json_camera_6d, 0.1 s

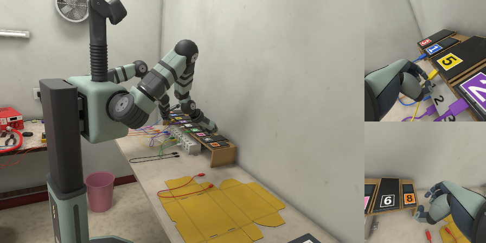R 131 55 1209, 4 66 75, 97 15 -19, 14, tips 14 21 91, 14 59 92, 6 36 62, -8 33 55. L -82 5 1619, 35 79 50, 46 33 -83, 0, tips 14 -30 91, 16 -45 92, 6 -37 59, -8 -34 52. Base. Camera 647, 8 -94 -33
{"right": {"position": [0.131, 0.055, 1.209], "rotation": [0.236, -0.733, 0.638, 0.971, 0.151, -0.186], "gripper": 0.014, "thumb": [0.014, 0.021, 0.091], "index": [0.014, 0.059, 0.092], "middle": [0.006, 0.036, 0.062], "ring": [-0.008, 0.033, 0.055]}, "left": {"position": [-0.082, 0.005, 1.619], "rotation": [0.818, -0.521, 0.245, 0.456, 0.327, -0.828], "gripper": 0.000, "thumb": [0.014, -0.030, 0.091], "index": [0.016, -0.045, 0.092], "middle": [0.006, -0.037, 0.059], "ring": [-0.008, -0.034, 0.052]}, "base": [0.000, 0.000, 0.000]}

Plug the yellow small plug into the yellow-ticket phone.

{"right": {"position": [0.131, 0.055, 1.209], "rotation": [0.237, -0.734, 0.637, 0.971, 0.152, -0.186], "gripper": 0.014, "thumb": [0.014, 0.020, 0.091], "index": [0.014, 0.059, 0.092], "middle": [0.006, 0.036, 0.061], "ring": [-0.008, 0.033, 0.055]}, "left": {"position": [-0.083, 0.001, 1.620], "rotation": [0.818, -0.521, 0.245, 0.456, 0.327, -0.827], "gripper": 0.000, "thumb": [0.014, -0.032, 0.090], "index": [0.016, -0.043, 0.092], "middle": [0.006, -0.037, 0.060], "ring": [-0.008, -0.034, 0.054]}, "base": [0.000, 0.000, 0.000]}
